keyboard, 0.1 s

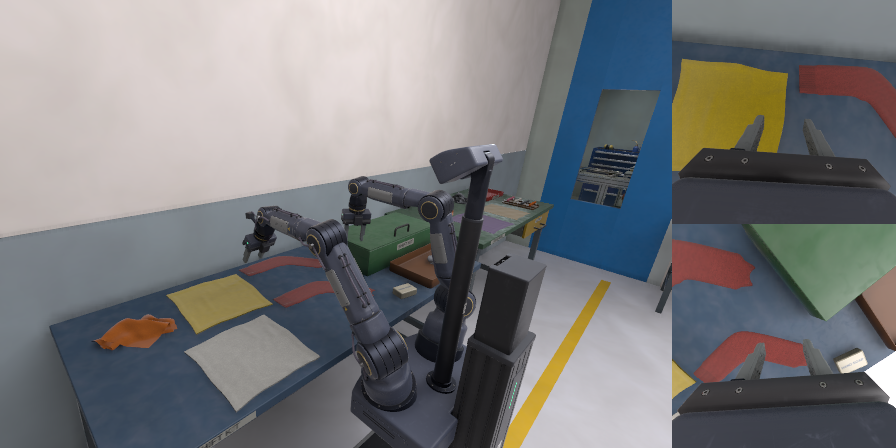R 103 529 1342, -2 99 13, 99 0 16, 54. L -281 584 1228, -35 87 35, 71 0 71, 56. Base. Camera 1523, 2 33 94, 100 -6 0

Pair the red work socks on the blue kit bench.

R> a18 f7 w8 i1 e2 L> a2 f7 w15 i1 j1
